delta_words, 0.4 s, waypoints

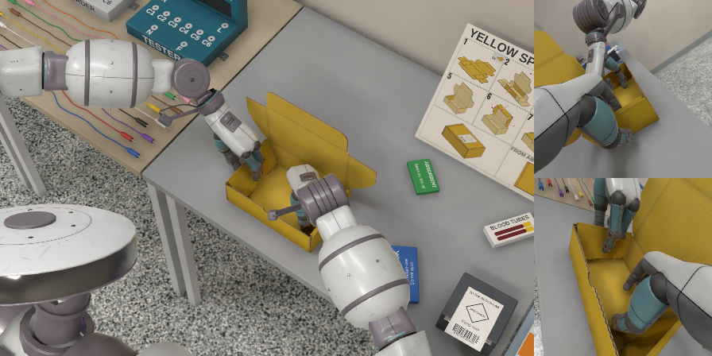R 72 1460 862, 1 100 1, -13 -1 99, 36, tips 20 21 153, 21 99 155, 9 54 92. L -51 1434 947, 17 98 -10, -79 20 58, 16, tips 22 -35 153, 22 -87 155, 9 -55 82. Base. Camera 1483, 0 84 54, 100 0 0

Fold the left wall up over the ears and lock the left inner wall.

R right 1 down 20 tipnear 1 open 7t501494500i500501500m500500500 L left 2 down 30 away 2 tipleft 3 close 16t502477492i504529492m500499500 B500500500
